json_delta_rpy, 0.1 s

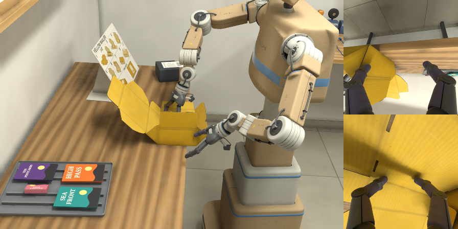R 459 -71 19, 35 15 -92, -39 92 0, 60, tips 0 -38 146, 0 39 146. L 383 189 51, 68 -31 -66, 33 94 -10, 119, tips 0 59 146, 0 -76 143. Base. Camera 596 1700 1048, -7 -87 -49, -100 7 3

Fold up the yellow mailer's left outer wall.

{"right": {"grip": 0.58}, "left": {"position": {"x": -13.5, "y": 2.2, "z": 7.4}, "rotation": {"roll": 0.2, "pitch": 3.6, "yaw": -1.2}, "grip": 0.93, "index": {"index_x": 0.0, "index_y": 3.3, "index_z": 0.5}}}
